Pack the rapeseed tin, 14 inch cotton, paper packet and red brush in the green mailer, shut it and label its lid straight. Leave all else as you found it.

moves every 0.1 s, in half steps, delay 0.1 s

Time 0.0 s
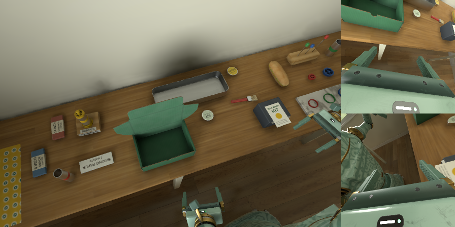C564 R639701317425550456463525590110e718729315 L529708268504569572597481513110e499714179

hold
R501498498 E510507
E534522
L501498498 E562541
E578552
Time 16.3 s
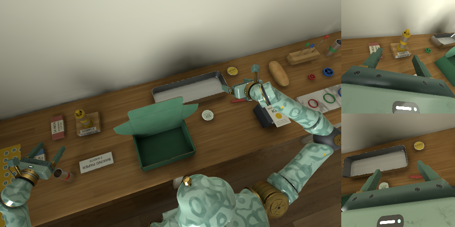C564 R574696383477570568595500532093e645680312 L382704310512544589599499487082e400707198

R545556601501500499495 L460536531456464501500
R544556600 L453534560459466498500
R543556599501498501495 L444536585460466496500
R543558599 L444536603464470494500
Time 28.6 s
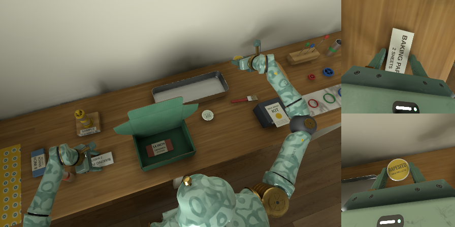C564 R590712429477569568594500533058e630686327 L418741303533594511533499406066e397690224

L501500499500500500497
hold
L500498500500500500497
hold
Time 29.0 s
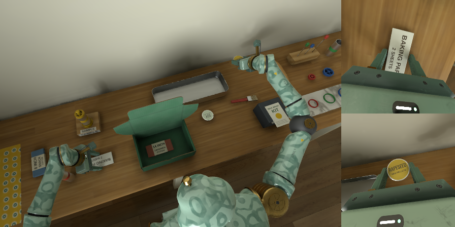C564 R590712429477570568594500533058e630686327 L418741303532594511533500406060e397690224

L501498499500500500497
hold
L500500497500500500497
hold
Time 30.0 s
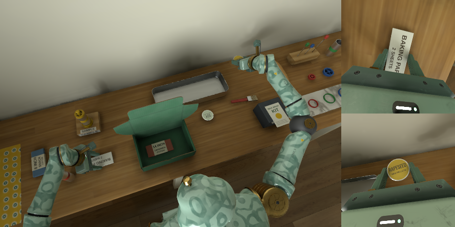C564 R590712429477570568594500533058e630686327 L418741303532594511533500406054e397690224

L531416487e504474496
L558414478e505472494
L584418474
L602430474
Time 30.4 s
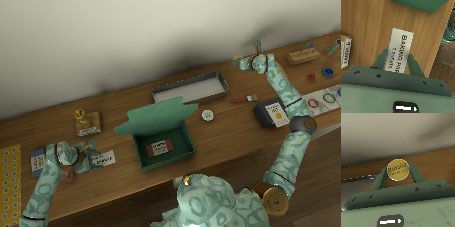C564 R590712429477570568594500533058e630686327 L429721299532594512533500406054e398684223

L618452484
L629474499
L631488514
L631496525e528454582
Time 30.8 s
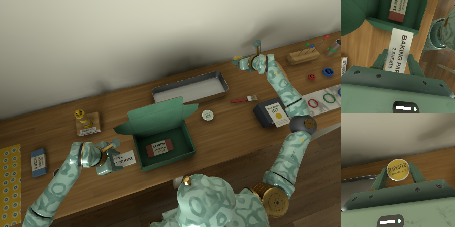C564 R590711429477569568594500533058e630686327 L451714299531594512533501406054e399679228

L630498535
L627498545500502497500
L617496561
L605498572500500497500
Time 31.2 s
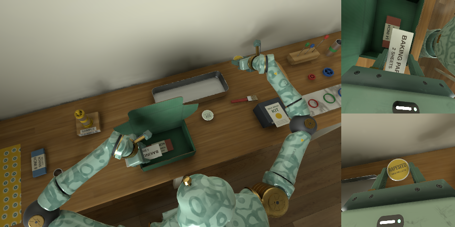C564 R590712429477569568594500533058e630686327 L481714309532594511532500405054e410668254

L582498564
L557498550
L529498527
hold
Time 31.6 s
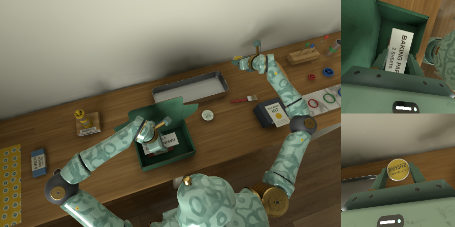C564 R590712429477570568594500533058e630686327 L493714320532594511532500405054e420666267

hold
hold
hold
L509520502e505502507
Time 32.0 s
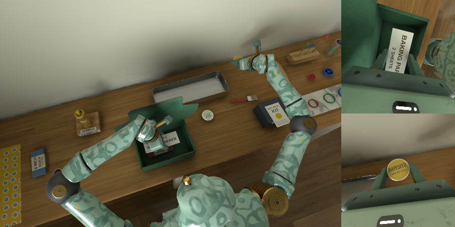C564 R590712429477569568594500533058e630686327 L494714320532594511532500405054e420666267

L517544505
L514562505
L509570502
L503566500
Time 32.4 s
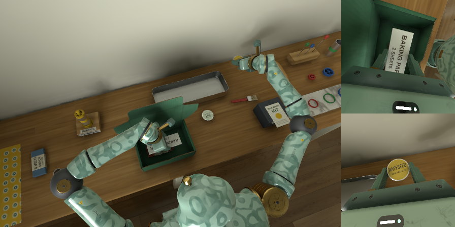C564 R590712429477570568594500533058e630686327 L496726321532594511532500405054e421670271

L501558499
L500544500
L500532500
L500516497
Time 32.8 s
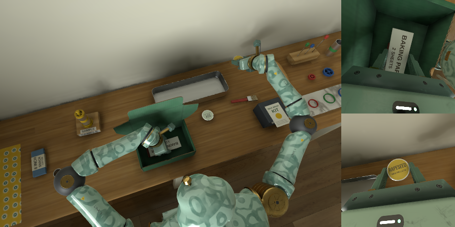C564 R590712429477570568594500533058e630686327 L496736321533594511532500405054e420675273

L500504497500500500512
hold
hold
hold
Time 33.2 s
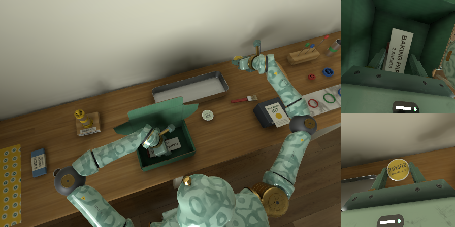C564 R590712429477570568594500533058e630686327 L496737321533594511532500405066e420676273

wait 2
R489498468500492500500 L501468499
R474498433500486500500 L499434499
R463496401501480501500 L491406492
R454496382499476501500 L481400480e494452462
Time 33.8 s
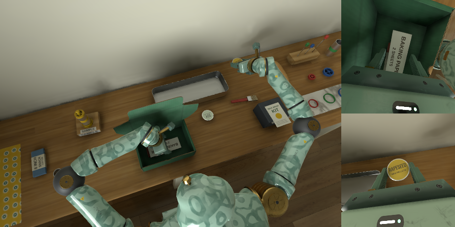C564 R587712423473570567593500537058e635687323 L496730321533594511532500405066e420673272

R446498372499474501500 L464426445503494497500
R443498369499472501500 L444458413504486493500
R436498368500470500500 L417482419507476487500
R431500371499468499500 L397492446509466481500
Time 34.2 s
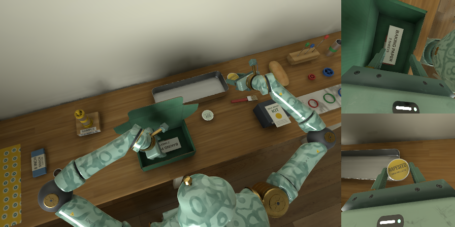C564 R577712398462569561585500553058e646689313 L489714311534593514537501407066e413667258

R425500377497466500500e516498482 L393496489512460478500
R421500382497464500500e505494491 L399496521512460478500
R416500385499464501500e497492503 L421496536509466484500
R409500386499462501500e488488513 L443498535507476490500
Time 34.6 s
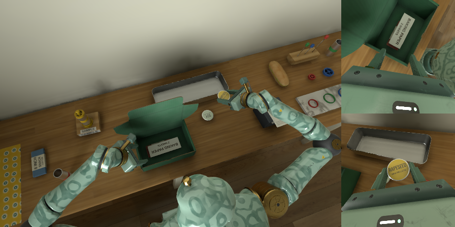C564 R560712369448569549568499573058e650689309 L465713308542584534563500422066e399681231

R406500389499462501500 L471500520504488496500
R403500392499462501500 L490500507
R398500395499460501500
R394500400497458500500e434470554
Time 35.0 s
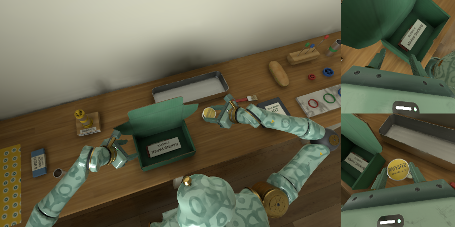C564 R540712347436569534546499589058e643685316 L460713311542582539569500427066e398683230

R388500406499458501500e420470557
R386498412499458501500e405474559
R379498425499456501500e392476558
R374500439500456500500
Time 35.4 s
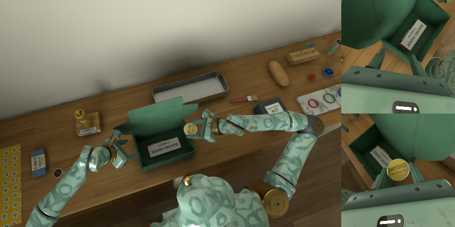C564 R516712328430570513518500598058e623679328 L460713311541582539569500427066e398682230

R371502457501458501500
R374500472500462503500
R396498483500468503500
R424498488500478503500
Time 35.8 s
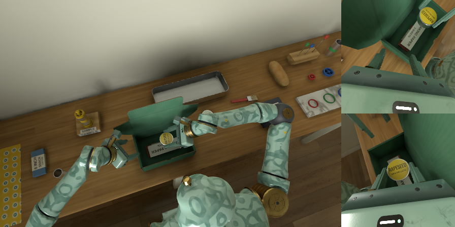C564 R490713321429570492489500599058e598680336 L460713311541582539569500427066e398682230

R460498493500488503500
R486498498
hold
hold
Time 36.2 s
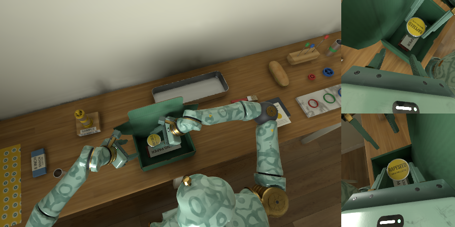C564 R483713320429569486481500598058e593681337 L460713311542582539569500427066e398682230

R497528497500502500500
R496556496500504500500
R496572496
R500572497
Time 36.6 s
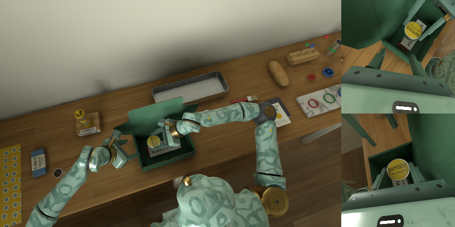C564 R482718320429569487483500598058e592683338 L460713311542582539569500427066e398683230

R501558499
R501538499e496514502
R501518499
R501504499500500500512
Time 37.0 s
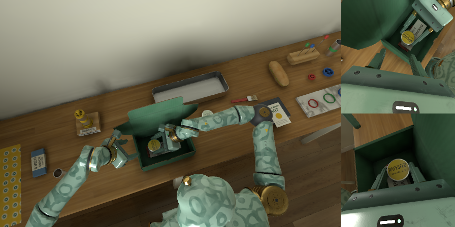C564 R482732320429569488483500599058e592689339 L460713311542582539569500427066e398682230

R501500499
hold
hold
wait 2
R500468500
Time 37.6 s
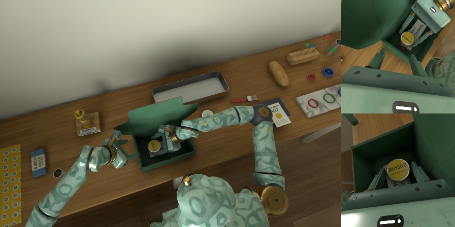C564 R482732320429569488483500599070e592689339 L460713311542582539569500427066e398682230

R501434501
R511408500
R521398492500500500489
R527396465
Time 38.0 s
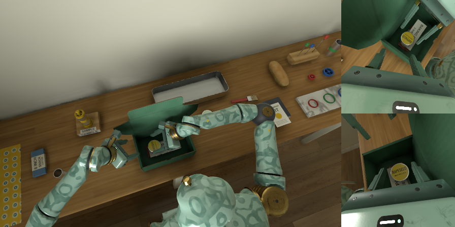C564 R483717320429569488483500599070e594681337 L460713311542582539569500427066e398682230

R533398435501498499484
R545402424 L500498497
R561410434499498499500e543444471
R588436469499498499500e574476476
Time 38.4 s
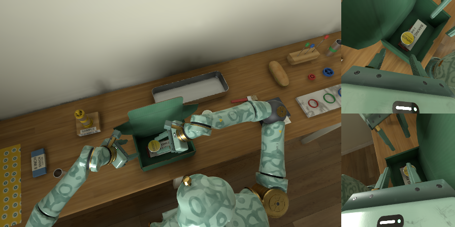C564 R492696307429570488483499598045e600669332 L460713311542582539569500427066e398683230

R611460507e605510477
R622484536e616534474
R624496551500498497500
R622502560
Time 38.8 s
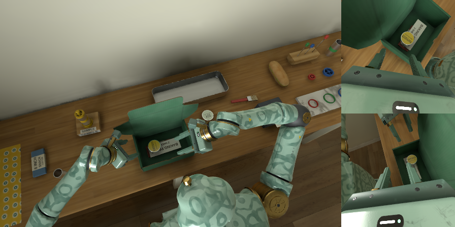C564 R515689309430570487482500598045e624674326 L460713311542582539569500427066e398682230

R619502566500498497500
R614502572
R611502577500498497500
R607502585
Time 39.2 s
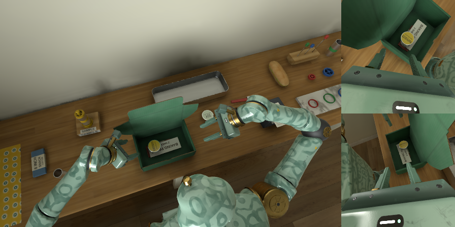C564 R539689323430570486480500598045e642684317 L460713311542582539569500427066e398682230

R604504587
R602506590
R602508593501500496500e516506485
R599516593501498496500e510502493
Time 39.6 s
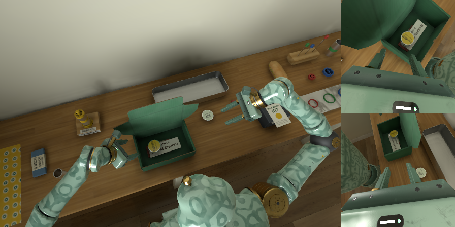C564 R558689339430570485479500598045e647687312 L460713311542582540569500427066e398682230

R596526593e500502503
R592538595501500496500e495502509
R589550595501500496500 L500498500
R583560593
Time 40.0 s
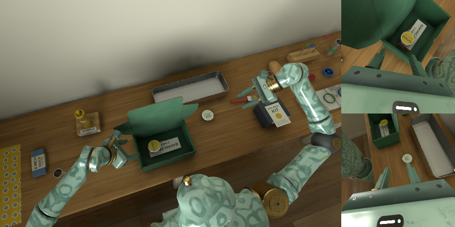C564 R580694360431571484478500598045e647688312 L460713311542582539569500427066e398683230

R578570590501500496500
R573576589
R569574582501500496500
R557562565
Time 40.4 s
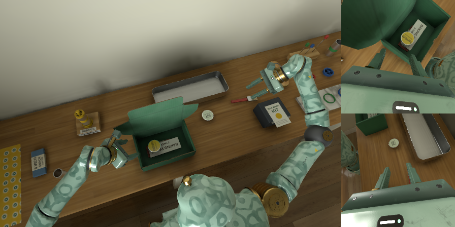C564 R594706377431571484477500597045e642688318 L460713311542582540569500427066e398682230

R540546548501500496500
R522526526
R510512509500500497500
hold
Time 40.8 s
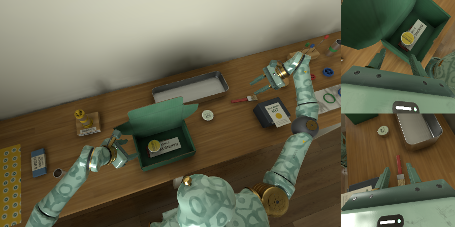C564 R602715388432571484477500597045e632688325 L460713311542582539569500427066e398682230

hold
hold
hold
R488516492501498493500
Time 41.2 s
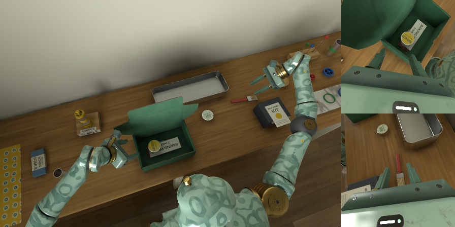C564 R603716388432572484477500597045e631688326 L460713311542582539569500427066e398682230

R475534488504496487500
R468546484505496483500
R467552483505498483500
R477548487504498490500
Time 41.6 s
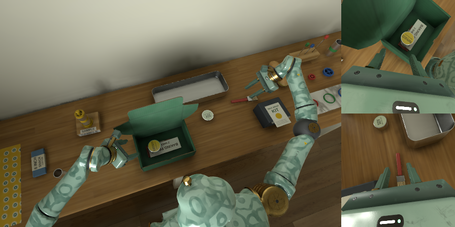C564 R597725385442580485475500597045e637692323 L460713311542582539569500427066e398682230

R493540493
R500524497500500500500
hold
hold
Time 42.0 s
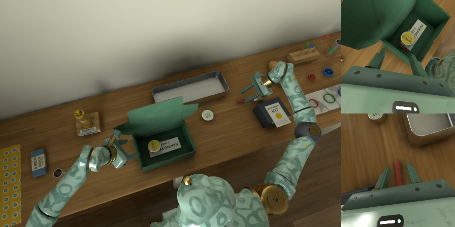C564 R596731384443581485475500597045e638695322 L460713311542582539569500427066e398682230

hold
R508498500502498491500
R518500501505494483500
R527500500509492476500
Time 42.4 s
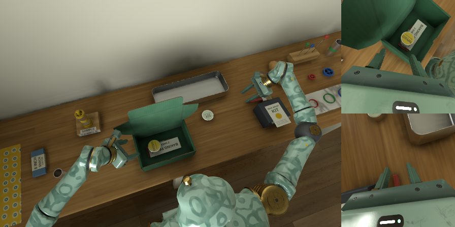C564 R598731385448584485473500596045e638693322 L460713311542582539569500427066e398682230

R531500499510492471500
R534500499511492470500
R534500501511490470500
R534500501510490468500
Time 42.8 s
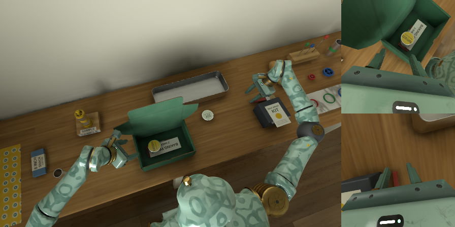C564 R604731385468594490467499594045e639690321 L460713311542582539569500427066e398682230

R531500501510492471500
R524500500507492477500
R520498499506494481500
hold
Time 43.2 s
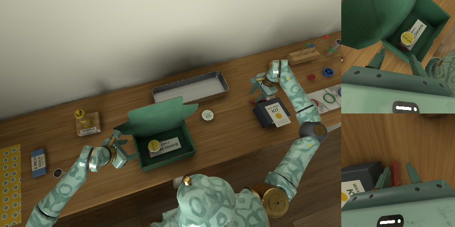C564 R609732385484599494462500592045e639688320 L460713311542582539569500427066e398682230

hold
hold
R511504497501504496494
R521508492502508491490
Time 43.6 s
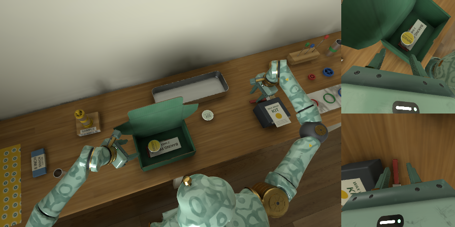C564 R611732385488599495462500593039e640688320 L460713311542582539569500427066e398682230

R525510490505510491500
R522508491504510493500
R512504492501506496500
hold
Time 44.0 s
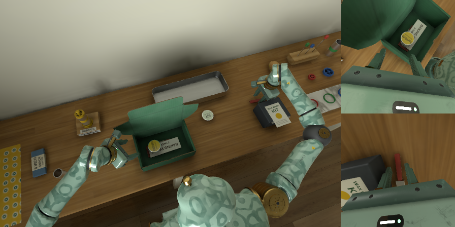C564 R615734383493600498468500595035e642689317 L460713311542582539569500427066e398682230

hold
R500498500
R500500500500500500497
R500512500500500500496
R500524500
R500526500
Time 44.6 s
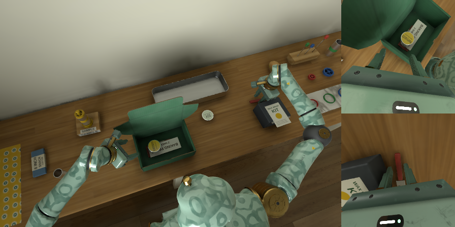C564 R615736383493600498468500595031e643690317 L460713311542582539569500427066e398682230

R501520499
R500510497
hold
hold
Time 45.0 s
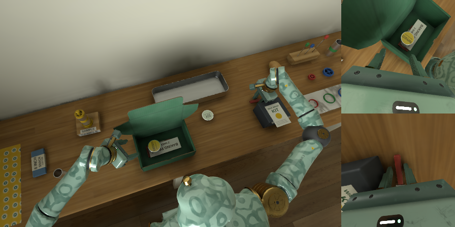C564 R615739383493600498468500595031e643691317 L460713311542582539569500427066e398682230

R500498500500500500497
R501498499500500500496
hold
R501500499500500500497
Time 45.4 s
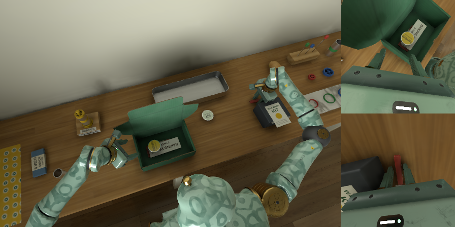C564 R615739383493600498468500595027e643691317 L460713311542582539569500427066e398682230

hold
R500498500500500500497
hold
R500498500500500500497
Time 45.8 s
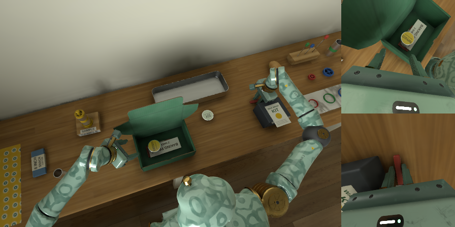C564 R615739383493600498468500595021e643691317 L460713311542582539569500427066e398682230

hold
R500500497500500500497
hold
R501500499500500500497
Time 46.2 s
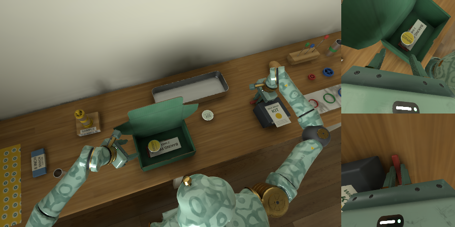C564 R615739383493600498468500595016e643691317 L460713311542582539569500427066e398682230

hold
hold
R500498500500500500496
R500498500500500500508
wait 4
R499468499
R496434496
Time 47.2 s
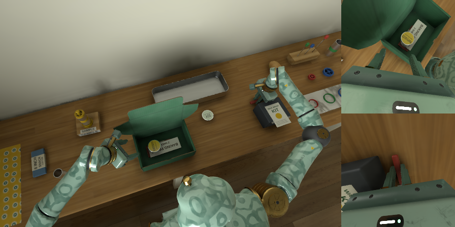C564 R615739383494600497468501595016e643690317 L460713311542582539569500427066e398683230

R480410487500498500500
R461400475500496500500
R445394466500494500500
R433392458500494500500
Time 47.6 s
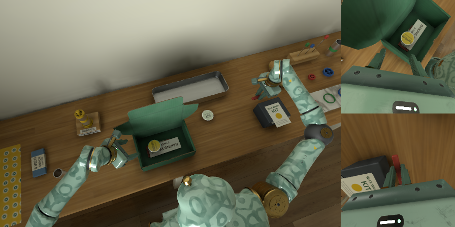C564 R609720380493600498466500594016e641682317 L460713311542582539569500427066e398682230

R426398454500494500500
R419404453500492500500
R408420446497492500500
R398436439497490500500
